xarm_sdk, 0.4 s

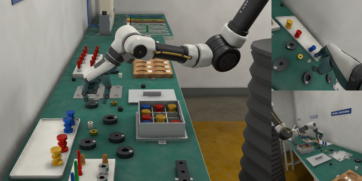R 510 -389 97, 1 -7 -100, 98 -18 3, 19, tips 15 23 124, 15 71 125, 6 43 74, -10 40 66, -21 40 59. Base. Camera 828 706 551, -36 -87 -35, -92 39 0
arm.set_servo_cartesian([510.3, -388.8, 97.3, 178.5, 3.7, 79.6])
arm.set_gripper_position(170)
arm.move_thumb(15.0, 22.8, 124.4)
arm.move_index(15.2, 71.0, 125.4)
arm.move_middle(6.3, 43.1, 74.2)
arm.move_ring(-10.1, 40.0, 65.8)
arm.move_little(-21.1, 39.8, 58.9)
base.move(0.0, 0.0, 0.0)

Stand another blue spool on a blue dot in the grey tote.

arm.set_servo_cartesian([594.7, -394.4, 96.4, 178.3, 0.4, 95.1])
arm.set_gripper_position(169)
arm.move_thumb(15.2, 23.0, 124.4)
arm.move_index(15.1, 70.7, 125.3)
arm.move_middle(6.2, 43.4, 74.2)
arm.move_ring(-10.1, 40.0, 65.2)
arm.move_little(-21.3, 38.8, 59.7)
base.move(-0.1, -0.1, 0.0)
